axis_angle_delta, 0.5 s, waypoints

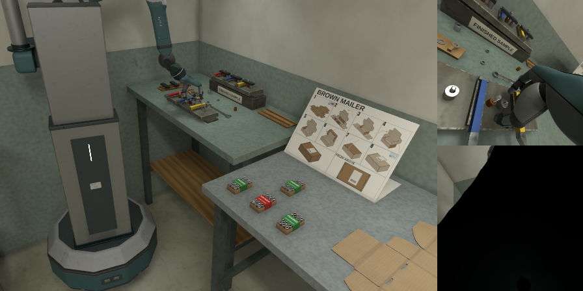R -47 -503 908, -4 -3 -100, -19 -98 4, 32, tips 16 14 124, 16 79 125, 6 44 74. Base. Camera -1495 8 1536, 79 -36 -50, -39 -92 4

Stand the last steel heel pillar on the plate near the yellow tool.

position: 4.6 -3.7 3.3; rotation: -0.36 -0.83 -0.43 7.9; thumb: 0.0 0.0 0.0; index: 0.0 0.1 0.0; middle: 0.0 0.0 0.0
base: 0.0 0.0 0.0
